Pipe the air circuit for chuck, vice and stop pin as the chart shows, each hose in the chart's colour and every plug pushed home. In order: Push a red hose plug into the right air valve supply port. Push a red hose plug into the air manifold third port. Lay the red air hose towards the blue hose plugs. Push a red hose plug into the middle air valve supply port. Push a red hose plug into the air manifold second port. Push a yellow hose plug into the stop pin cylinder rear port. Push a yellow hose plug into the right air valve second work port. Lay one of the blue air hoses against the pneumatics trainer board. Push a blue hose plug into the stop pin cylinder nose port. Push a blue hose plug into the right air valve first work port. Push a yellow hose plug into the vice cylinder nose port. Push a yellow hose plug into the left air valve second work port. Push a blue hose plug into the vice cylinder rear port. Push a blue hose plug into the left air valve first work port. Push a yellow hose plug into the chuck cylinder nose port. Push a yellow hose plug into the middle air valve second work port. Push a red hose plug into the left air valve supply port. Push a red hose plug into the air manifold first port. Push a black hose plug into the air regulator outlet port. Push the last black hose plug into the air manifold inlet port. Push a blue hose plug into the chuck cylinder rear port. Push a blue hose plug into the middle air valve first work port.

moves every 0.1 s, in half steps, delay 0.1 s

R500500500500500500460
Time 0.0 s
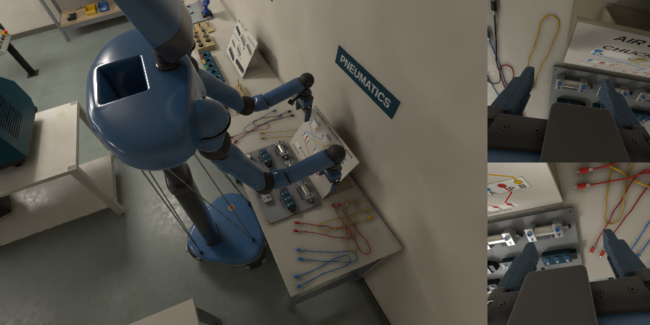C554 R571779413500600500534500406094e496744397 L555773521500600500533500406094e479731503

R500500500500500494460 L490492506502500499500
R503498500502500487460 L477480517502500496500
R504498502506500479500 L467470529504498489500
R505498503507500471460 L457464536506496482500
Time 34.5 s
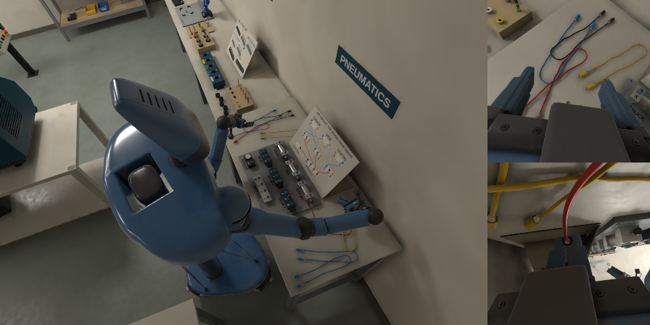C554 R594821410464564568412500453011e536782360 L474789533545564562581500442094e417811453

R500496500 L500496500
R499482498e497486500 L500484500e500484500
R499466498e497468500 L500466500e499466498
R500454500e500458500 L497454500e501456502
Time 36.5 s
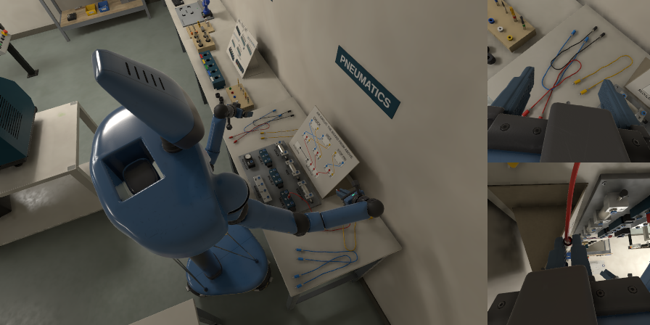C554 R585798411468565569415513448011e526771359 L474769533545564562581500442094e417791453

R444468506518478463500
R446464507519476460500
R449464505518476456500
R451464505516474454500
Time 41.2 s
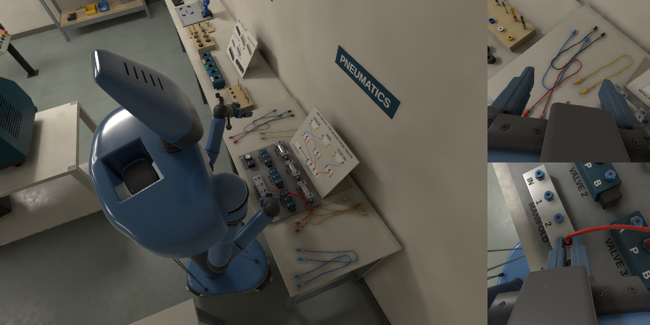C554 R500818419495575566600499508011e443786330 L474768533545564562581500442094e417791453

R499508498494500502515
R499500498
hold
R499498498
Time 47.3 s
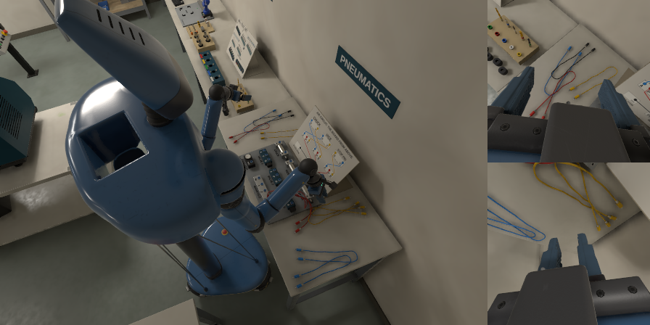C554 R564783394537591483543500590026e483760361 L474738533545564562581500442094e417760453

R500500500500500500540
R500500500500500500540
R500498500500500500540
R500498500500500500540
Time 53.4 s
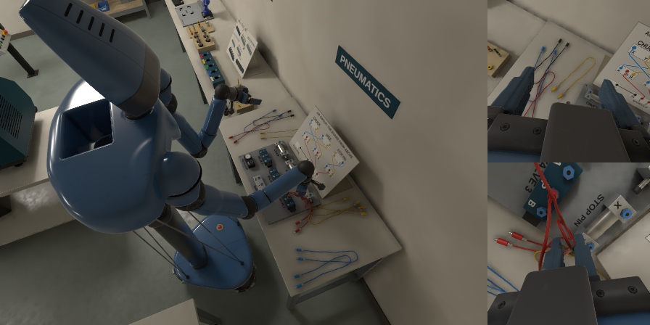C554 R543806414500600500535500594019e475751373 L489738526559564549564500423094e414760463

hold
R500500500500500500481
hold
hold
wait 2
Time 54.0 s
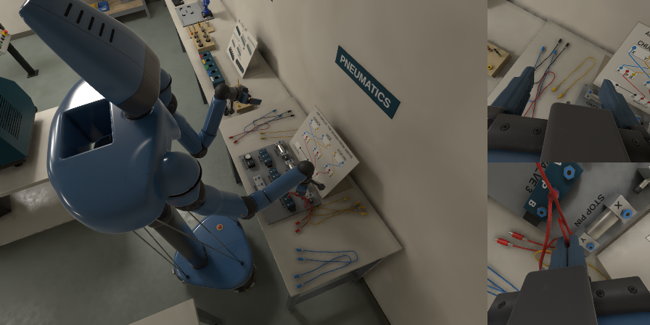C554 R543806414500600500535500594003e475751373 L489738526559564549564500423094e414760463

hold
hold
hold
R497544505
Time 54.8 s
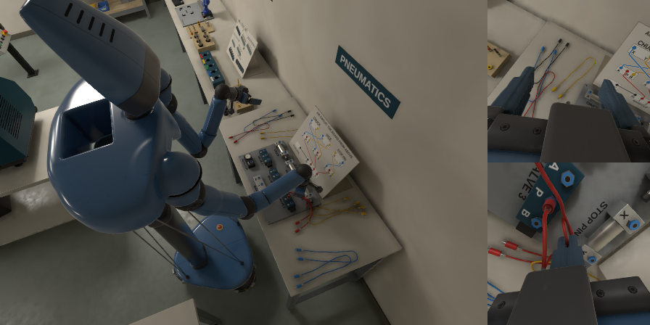C554 R542807416504600502535497594003e472753372 L490739526559564549564500423094e414760463

R494486502507502484500
R500490497507502481500
R506396492509504479500
R508386485510504478500
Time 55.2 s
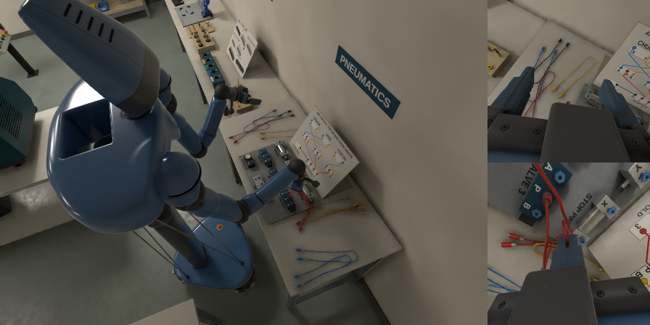C554 R541795417518598507536487592003e466755369 L489738526559564549564500423094e414760463

R512480477509502479500
R515494471509502479500
R520404467507504478500
R520396465507504478500
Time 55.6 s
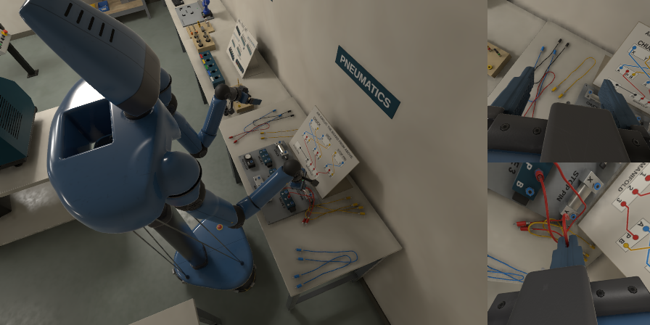C554 R545782412534593514534474590003e462757365 L489738526559564549564500423094e414760463

R521490463509504479500
R521502463509504479500
R521408463510504478500
R521396463507502478500
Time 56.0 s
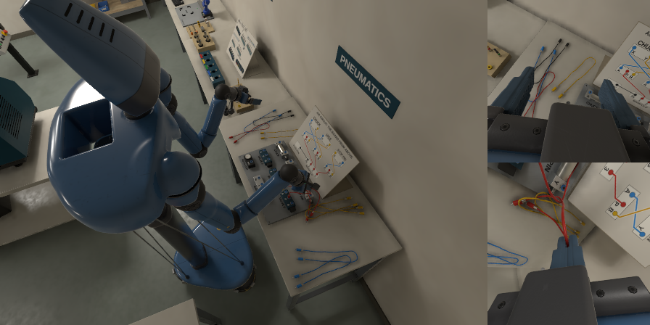C554 R550770404549585519532462587003e460759361 L489738526559564549564500423094e414760463

R520486465507502478500
R518494469510504478500
R515402471510504478500
R515388474507504478500
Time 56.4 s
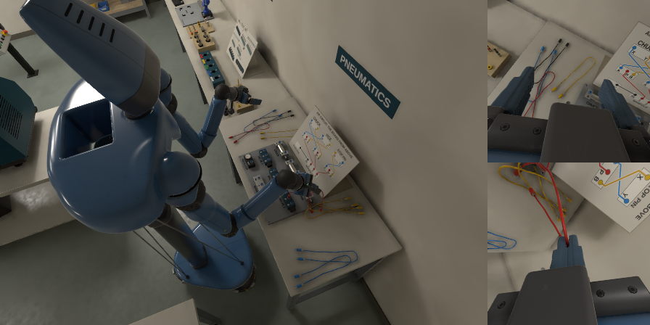C554 R554757396563574524526451583003e458759358 L489738526559564549564500423094e414760463

R514478480507504478500
R511486485509502479500
R505394488508502482500
R502394493505502488500
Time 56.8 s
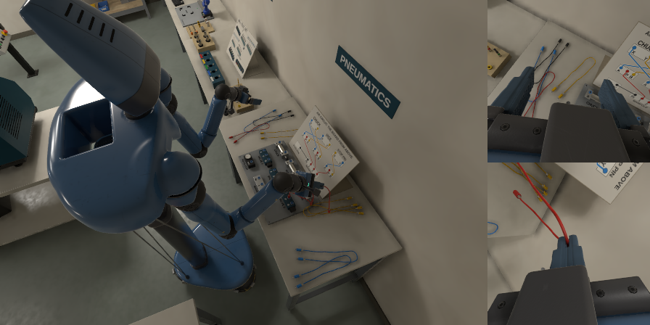C554 R557743392575561527519442579003e459759358 L489738526559564549564500423094e414760463

R500502497
R502530499
R502454499
R500448500
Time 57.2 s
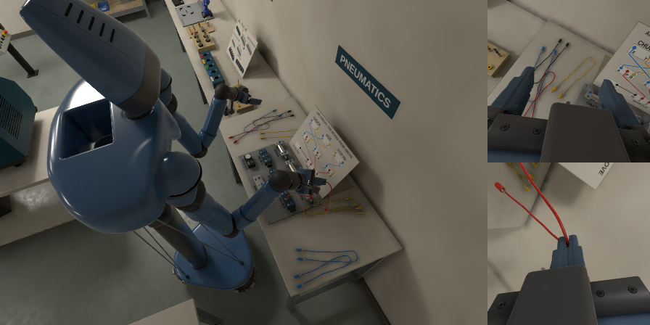C554 R557735391577557527518440578003e462758358 L489738526559564549564500423094e414760463

R500540500
R500552500
R497462500
R497418500
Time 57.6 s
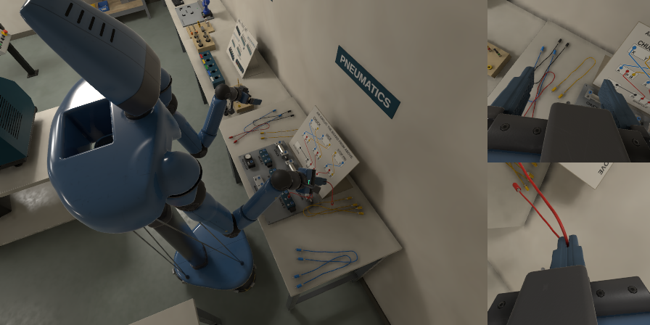C554 R557735391577557527518440578003e462758359 L489738526559564549564500423094e414760463

R500456500
hold
R500500500
hold
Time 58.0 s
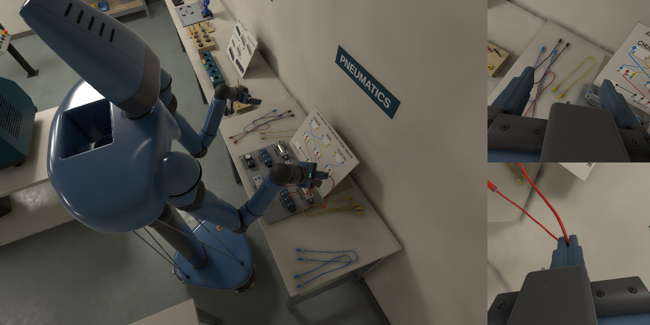C554 R557726392577558527518440578003e467757360 L490739526559564549564500423094e414760463

hold
hold
hold
hold
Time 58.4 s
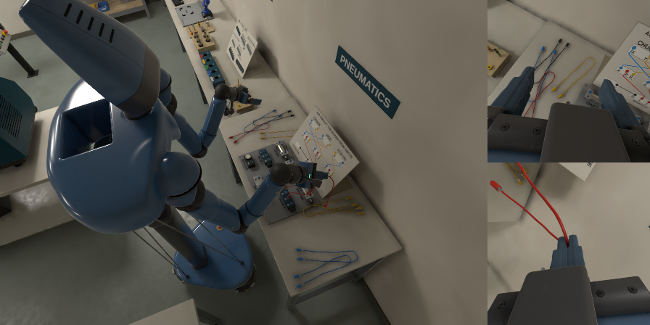C554 R557726391577558527518440578003e467757360 L489738526559564549564500423094e414760463

hold
hold
hold
hold
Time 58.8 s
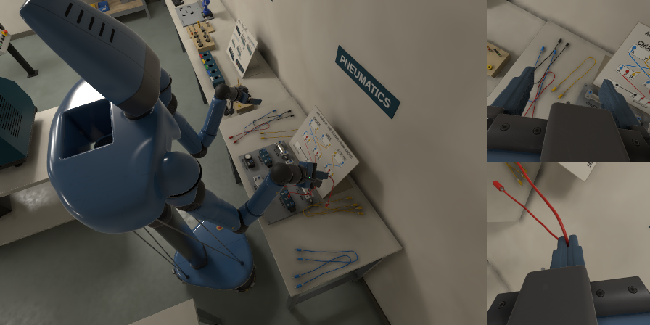C554 R557726391577558527518440578003e467757360 L489738526559564549564500423094e414760463

hold
hold
hold
hold
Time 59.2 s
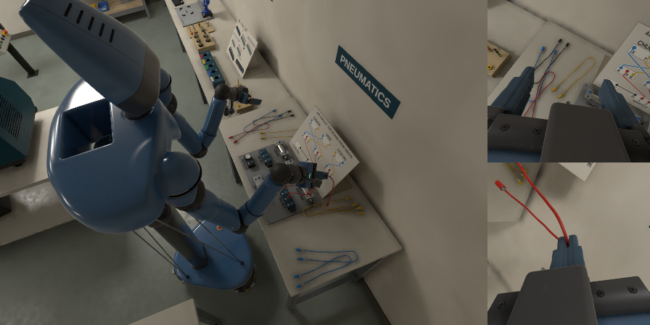C554 R557726391577558527518440578003e467757360 L489738526559564549564500423094e414760463

hold
hold
hold
hold
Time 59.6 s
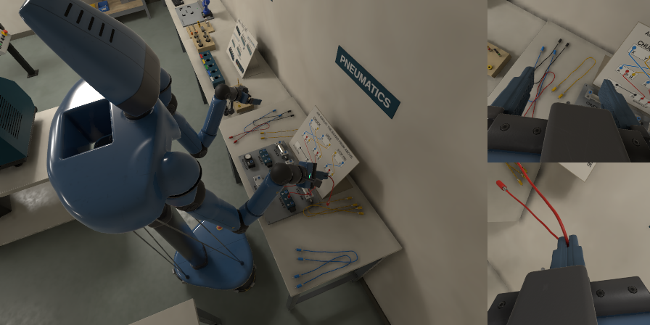C554 R557726391577558527518440578003e467757360 L489738526559564549564500423094e414760463

hold
R517512496
R536524490501502502500
R554538486504508507500
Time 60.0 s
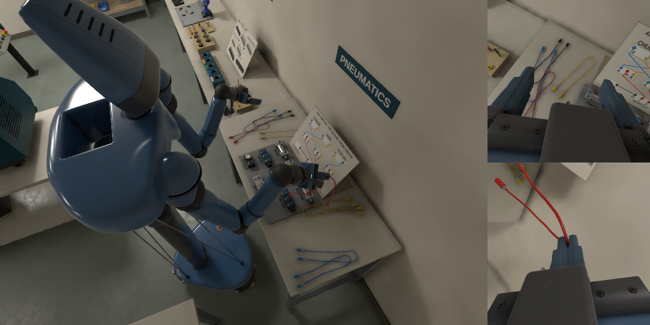C554 R561729390577558527518440577003e468757360 L489738526559564549564500423094e414760463

R564550485505512512500
R565558484506512513500
R561564485507514515500
R549570487506514516500
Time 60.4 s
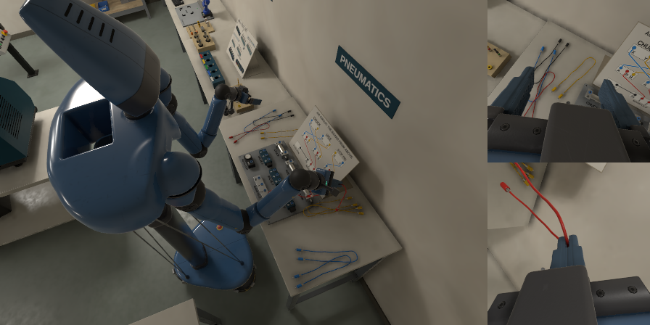C554 R575742387573565523532439572003e473755359 L490738526559564549564500423094e414760463

R535576488506514516500
R506578482506516516500
R478574474506516516500
R456566467507514515500
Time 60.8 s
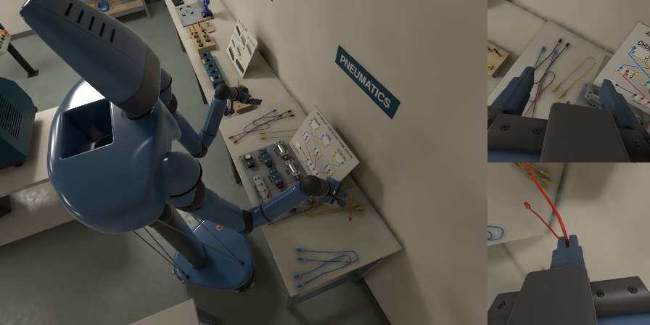C554 R578759383566573518548441565003e471755358 L490739526559564549564500423094e414760463

R441558461507514515500
R436556460506514516500
R439558460504514517500
R442562460503512519500
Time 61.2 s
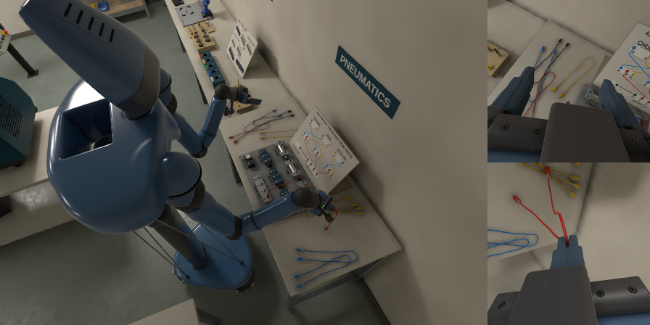C554 R564772374559580515561445556003e459759354 L489738526559564549564500423094e414760463

R445564460501508520500
R443564462498504523500
R442564463494502524500
R442564463494500524500
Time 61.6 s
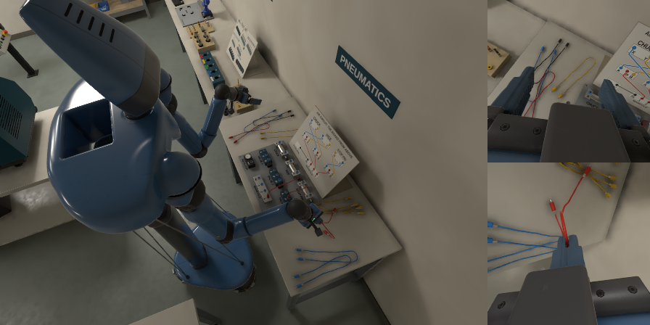C554 R552786365545588511572456554003e450761352 L489738526559564549564500423094e414760463

R443564462495500525500
R443566462495500525500
R443566462492500525500
R445566460492500525500
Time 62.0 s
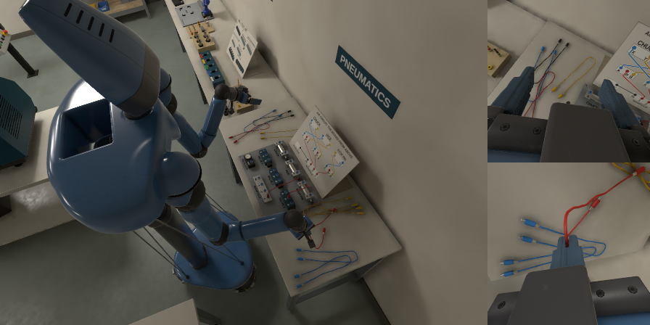C554 R539801357528596507578473556003e445762351 L489738526559564549564500423094e414760463

R445566463494500524500
R445566463494500524500
R445564463494500524500
R443562462494500524500
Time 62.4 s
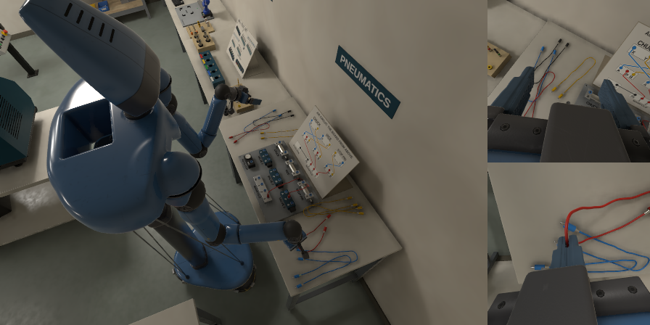C554 R527816348510599503582490557003e442762350 L489738526559564549564500423094e414760463

R445558463496500520500
R456540470496500511500
R469518479
R484506490
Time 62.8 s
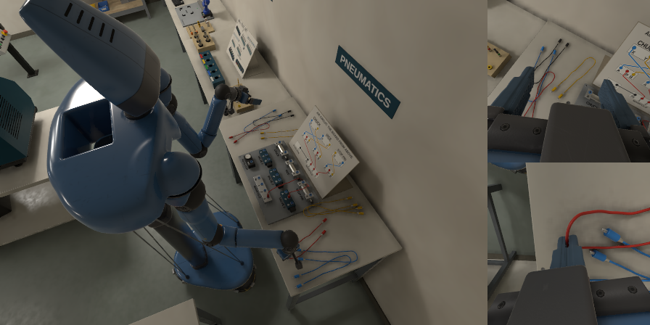C554 R517825341500600500582500557003e438762350 L489738526559564549564500423094e414760463

hold
hold
hold
hold
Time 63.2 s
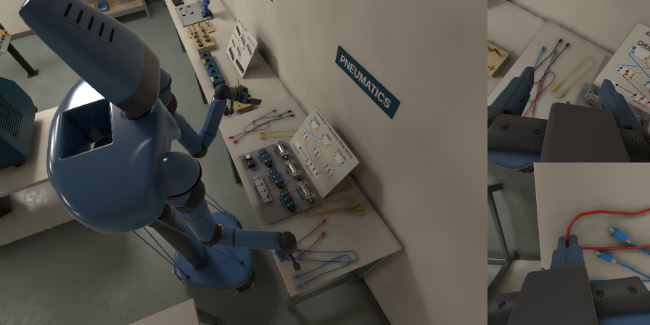C554 R517826341500600500582500557003e437762350 L489738526559564549564500423094e414760463

hold
R500498500500500500523
hold
hold
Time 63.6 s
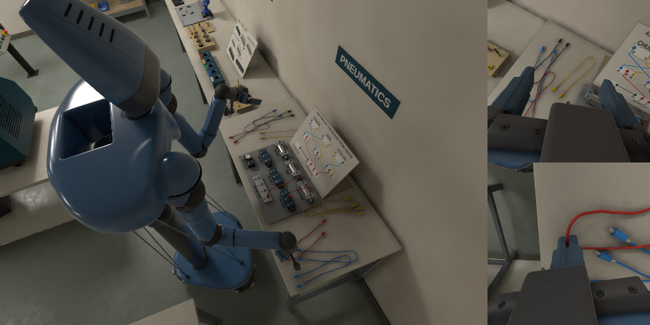C554 R517825341500600500582500557005e437762350 L489738526559564549564500423094e414760463

hold
hold
hold
hold
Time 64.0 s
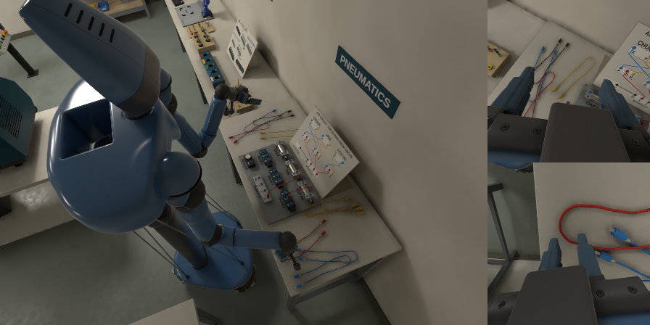C554 R517825341500600500582500557026e437762350 L489738526559564549564500423094e414760463

hold
R501476502502510499500
R505454503505524496500
R509450508509538495500
R513456512510548494500
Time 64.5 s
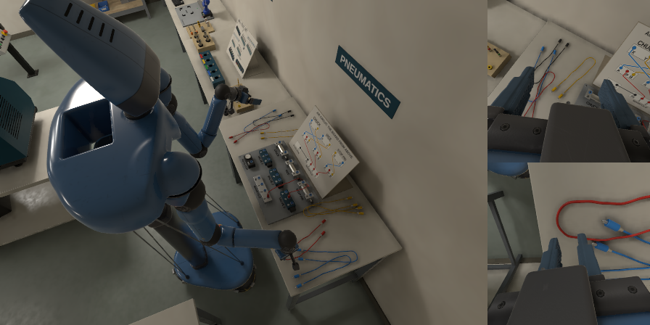C554 R518818342503600503591496542026e437762350 L489738526559564549564500423094e414760463

R517466514513554494500
R517474514515554495500
R517480514515552495500
R517484514515552495500
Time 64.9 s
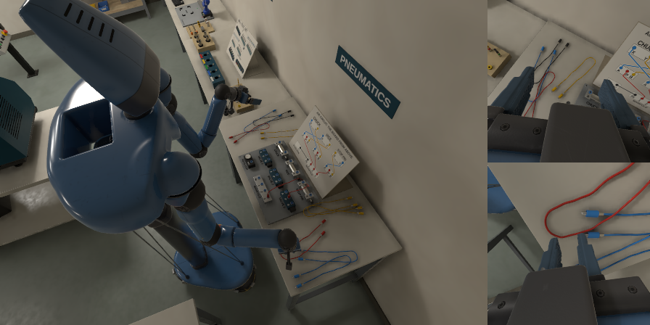C554 R522811345510599511599489501026e437762350 L489738526559564549564500423094e414760463

R517486514517552498500
R517486514517552498500
R519488516518552500500
R519490516520552502500
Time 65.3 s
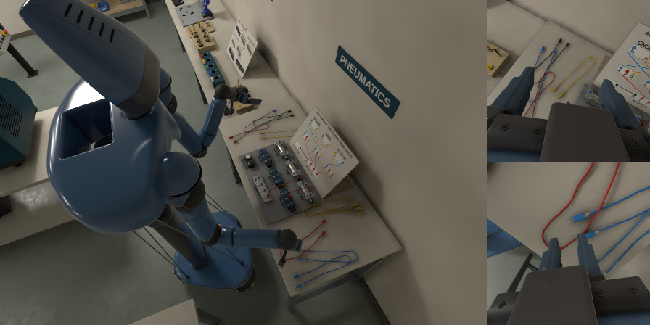C554 R526808349517597519591492460026e437762350 L489738526559564549564500423094e414760463

R519490513520552502500
R519490516520552502500
R517490517521550503500
R519490516522550505500
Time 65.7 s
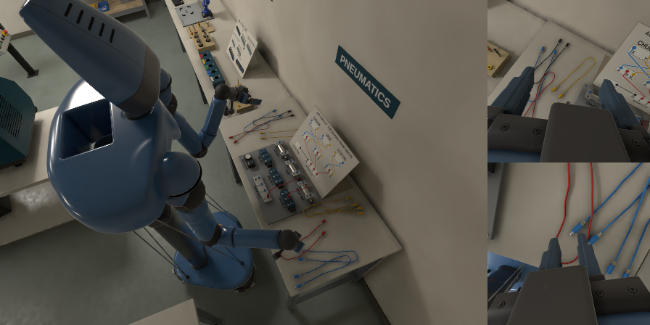C554 R530806352524594525569502427026e438762350 L489738526559564549564500423094e414760463

R519490516524550506500
R519490516524550506500
R519490516525550508500
R519490516525548508500
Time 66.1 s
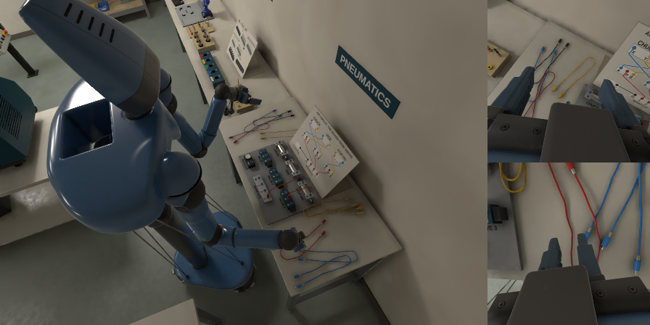C554 R534804356530590532535520409026e438762350 L489738526559564549564500423094e414760463

R519490516526548509500
R519490516526548509500
R519490516526546509500
R519490516528546511500
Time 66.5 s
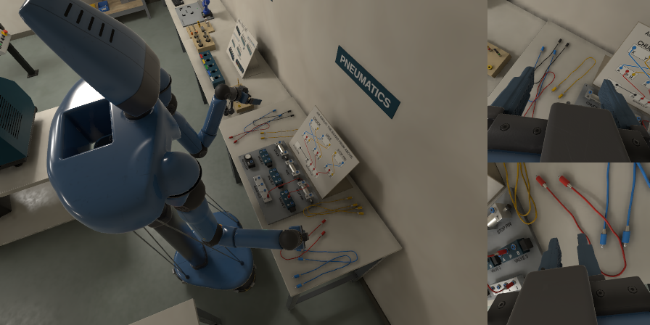C554 R538802359536586537499540408026e439762350 L489738526559564549564500423094e414760463

R519490516529546512500
R519490516529546512500
R519490516529544512500
R519490516530544514500
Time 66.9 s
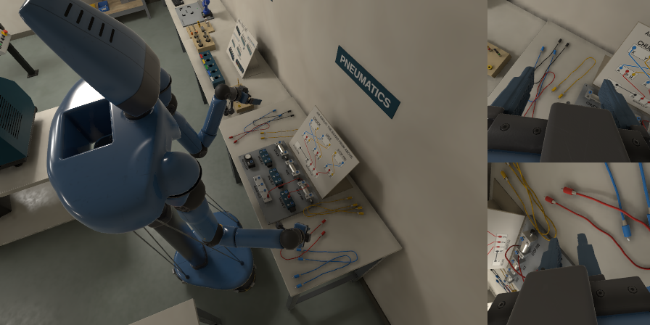C554 R543800363542581542464557426026e439762350 L489738526559564549564500423094e414760463

R519490516530544514500
R517490514531542515500
R517490514531542515500
R519490516531542515500
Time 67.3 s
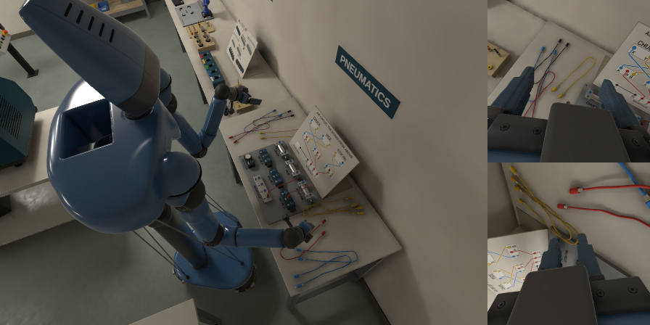C554 R547798366547576545437565458026e440762350 L489738526559564549564500423094e414760463

R519490516533542517500
R517490514533542517500
R517490514533540517500
R517492514533540517500
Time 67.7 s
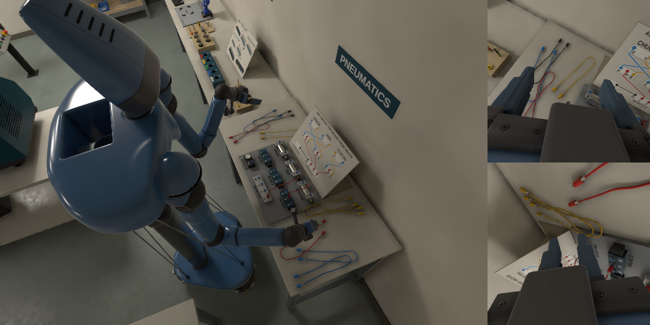C554 R551796370552571548420561497026e441762350 L489738526559564549564500423094e414760463

R519492516536540517500
R517496517536538517500
R517500514534538518500
R517502514534538518500
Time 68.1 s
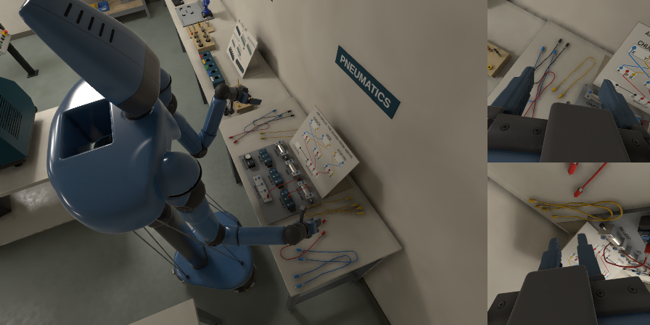C554 R555795373557565549418544536026e442762350 L489738526559564549564500423094e414760463

R519510516537538518500
R520520517537538518500
R520536517537536518500
R523554517536534517500
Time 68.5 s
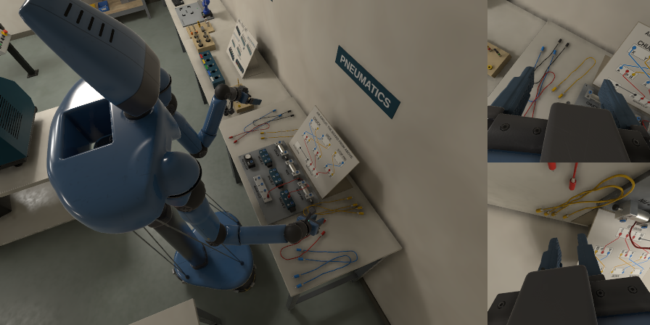C554 R559800377562560550429517568026e443762350 L489738526559564549564500423094e414760463

R521578516527526513500
R517592514519518510500
R511578509510510505500
R505550503503504500500
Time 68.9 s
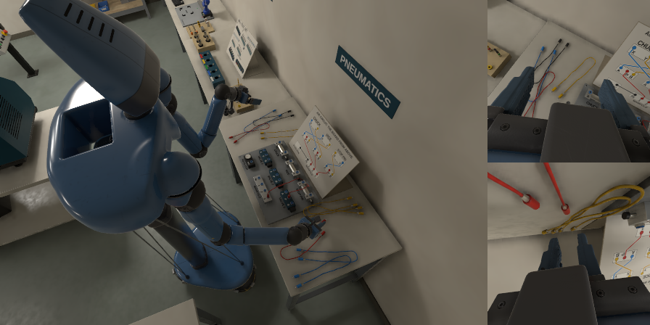C554 R563818380565558550439500579026e448761350 L489738526559564549564500423094e414760463

R501522502
R500504500500500500500
R499500498
hold
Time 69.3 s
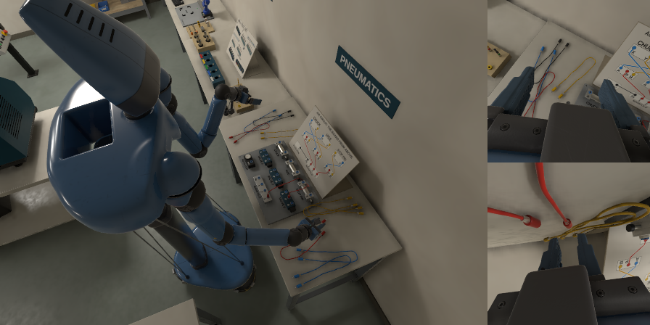C554 R564820380565557550440500580026e450761350 L489738526559564549564500423094e414760463

R501502502500500500496
R515514511500496500500
R528528518500490500500
R530528519
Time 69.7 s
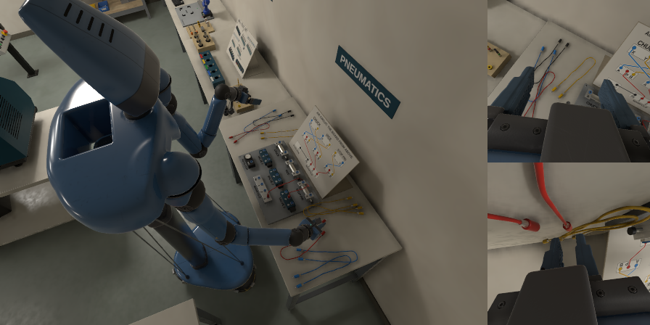C554 R567824383564557552437500578022e456760351 L489738526559564549564500423094e414760463

R521524516
R511518509
R504512505
hold
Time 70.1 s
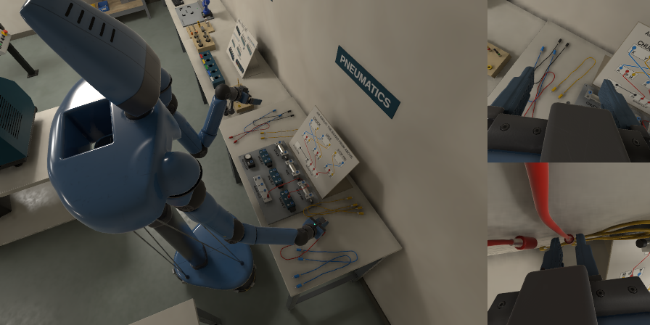C554 R570828385563557552436500577022e461759351 L489738526559564549564500423094e414760463

hold
hold
R500504500498500501478
hold
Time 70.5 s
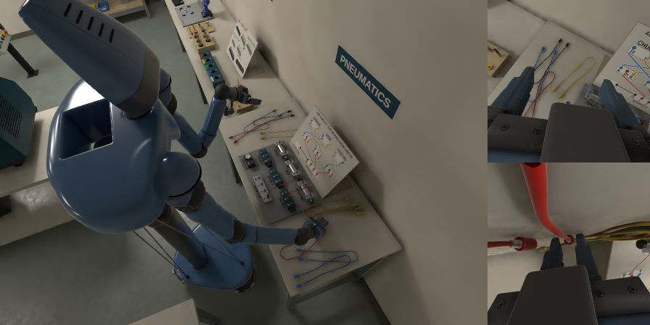C554 R570828385563557552436500577022e461759351 L489738526559564549564500423094e414760463

hold
hold
hold
hold
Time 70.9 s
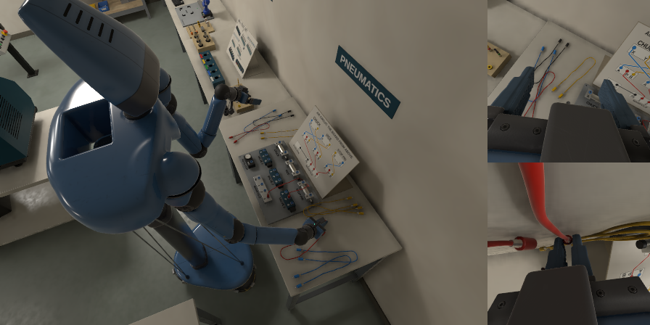C554 R570828385563557552436500577012e461759351 L489738526559564549564500423094e414760463

hold
hold
R500482503500498500500
R500456503499498498500
R500428503496496498500
